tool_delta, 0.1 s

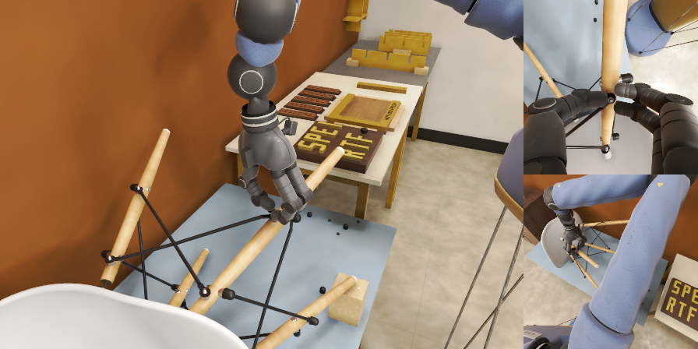R 26 456 623, 16 99 -1, 71 -12 -70, 8, tips 0 -16 158, 15 14 160, -15 16 160. Base. Camera 889, 0 51 86, 100 0 0

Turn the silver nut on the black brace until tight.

R500497500506505450499t500501500i500500500m500500500 B500500500
